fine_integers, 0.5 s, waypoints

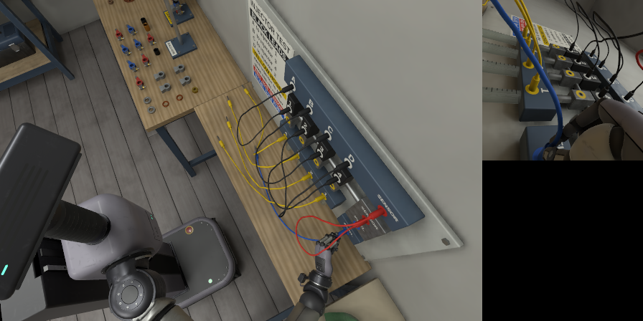R 578 -253 949, 93 24 -28, 1 75 67, 0, tips 12 30 104, 14 45 105, 5 38 54, -8 35 48. Base. Camera 341 -255 1819, 10 38 -92, 89 -44 -8
57795,-25325,94877,4832,18563,7021,0,1249,3041,10424,1390,4501,10488,535,3765,5368,-816,3535,4802,0,0,0

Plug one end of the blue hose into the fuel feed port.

56037,-25663,95285,5016,18549,7037,1064,1251,2329,10423,1280,5574,10472,540,3710,6023,-816,3335,5502,1,-1,3
